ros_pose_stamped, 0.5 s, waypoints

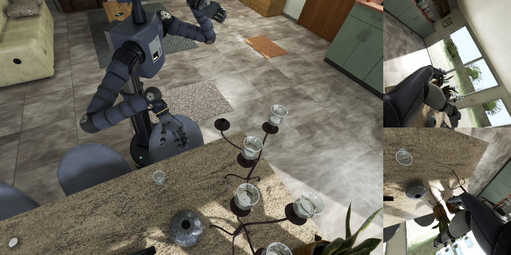R 414 -518 396, 44 -85 -30, 46 49 -73, 96, tips 15 -12 123, 21 106 124, 4 106 125, -13 107 122, -28 104 102. L 410 65 708, 23 -97 13, -97 -21 16, 96, tips 15 12 123, 21 -106 124, 4 -106 125, -13 -107 122, -28 -104 102. Camera 621 -932 1087, -18 60 -78, 95 30 1
right_pose: {position: {x: 0.4143, y: -0.5181, z: 0.3961}, orientation: {x: 0.089, y: 0.800, z: -0.495, w: 0.327}}
right_gripper: {position: 0.0960}
right_thumb: {thumb_x: 0.0150, thumb_y: -0.0120, thumb_z: 0.1231}
right_index: {index_x: 0.0211, index_y: 0.1057, index_z: 0.1242}
right_middle: {middle_x: 0.0039, middle_y: 0.1063, middle_z: 0.1253}
right_ring: {ring_x: -0.0125, ring_y: 0.1067, ring_z: 0.1216}
right_little: {little_x: -0.0281, little_y: 0.1044, little_z: 0.1022}
left_pose: {position: {x: 0.4100, y: 0.0649, z: 0.7082}, orientation: {x: 0.550, y: -0.366, z: 0.548, w: 0.513}}
left_gripper: {position: 0.0960}
left_thumb: {thumb_x: 0.0150, thumb_y: 0.0119, thumb_z: 0.1231}
left_index: {index_x: 0.0211, index_y: -0.1056, index_z: 0.1242}
left_middle: {middle_x: 0.0040, middle_y: -0.1062, middle_z: 0.1253}
left_ring: {ring_x: -0.0126, ring_y: -0.1069, ring_z: 0.1215}
left_little: {little_x: -0.0282, little_y: -0.1044, little_z: 0.1022}

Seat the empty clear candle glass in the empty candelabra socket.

right_pose: {position: {x: 0.3707, y: -0.5366, z: 0.2871}, orientation: {x: 0.315, y: 0.855, z: -0.315, w: 0.266}}
left_pose: {position: {x: 0.4101, y: 0.0650, z: 0.7083}, orientation: {x: 0.550, y: -0.366, z: 0.548, w: 0.513}}
